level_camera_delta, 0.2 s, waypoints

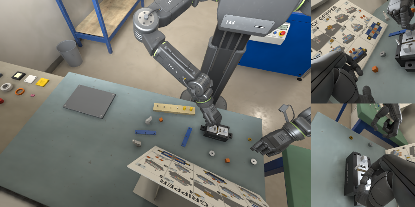R 225 626 309, 0 100 0, 67 0 -74, 0, tips 14 32 91, 16 44 92, 6 38 53, -8 35 47, -18 35 43. L 368 597 188, -21 98 -6, 87 22 44, 13, tips 14 -21 91, 14 -58 91, 5 -37 63, -8 -34 55, -18 -33 50. Base. Camera 677, -1 84 54, 100 1 0

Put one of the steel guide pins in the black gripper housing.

R500502501t500505498i501496497m500500500r500499500l500500500 L500500500t500500499i500501500m500500500r500500500l501500500 B500500500
